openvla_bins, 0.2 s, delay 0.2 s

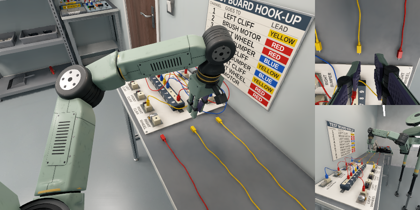R 131 13 636, -5 63 77, -90 31 -31, 22. Base. Camera 593, -4 -75 -66

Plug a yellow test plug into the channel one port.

131 136 144 128 130 131 47 128 128 128
